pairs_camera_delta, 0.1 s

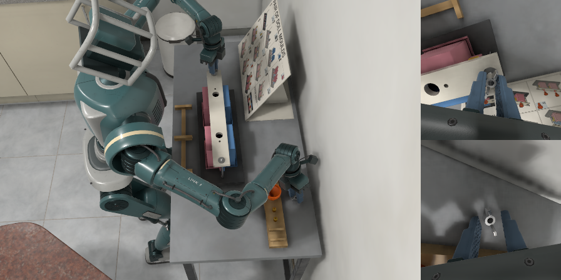R 298 196 1477, 25 73 63, 55 43 -72, 30. L 12 -272 1612, 5 54 84, 44 -76 47, 15. Base. Camera 1378, -5 -55 -84

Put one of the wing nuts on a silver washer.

R: position x=+0 y=+0 z=+0 | L: position x=+0 y=+3 z=+4 grip=-15 | base forward=+0 left=+0 turn_left=+0.0
